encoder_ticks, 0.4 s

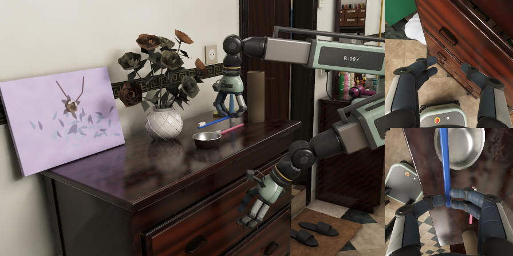R joints 8 99 116 -3 -95 39, 587 -256 1032, 5 -5 -100, 67 -74 7, 5, tips 0 -12 129, 12 10 130, -12 10 130. L joints -13 65 35 7 -26 95, 603 31 819, 61 -19 -77, -10 -98 17, 45, tips 0 32 145, 12 -30 147, -12 -30 147. Torso joints 686. Camera 793 1023 1360, -6 -96 -27, -100 7 -5
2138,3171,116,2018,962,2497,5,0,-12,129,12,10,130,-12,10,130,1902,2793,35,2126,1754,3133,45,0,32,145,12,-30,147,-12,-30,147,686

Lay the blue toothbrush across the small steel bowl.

2125,3165,135,1979,1002,2536,0,0,-2,122,12,0,125,-12,1,125,1902,2793,35,2126,1754,3133,46,0,32,146,12,-30,147,-12,-30,147,686
